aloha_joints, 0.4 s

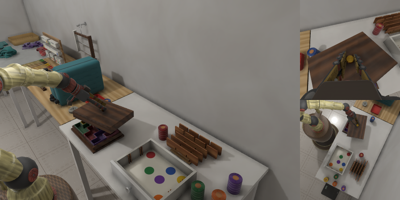R joints -30 -27 50 98 -46 42 80, 544 139 183, 59 -22 -78, -34 -94 1, 26. Torso joints 32. Base. Camera -39 -839 880, 60 60 -52, 68 -73 -6
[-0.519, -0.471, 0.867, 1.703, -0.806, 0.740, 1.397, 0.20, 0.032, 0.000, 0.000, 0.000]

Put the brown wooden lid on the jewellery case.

[-0.741, -0.447, 0.971, 1.652, -0.932, 1.004, 1.886, 0.00, 0.032, 0.000, 0.000, 0.000]
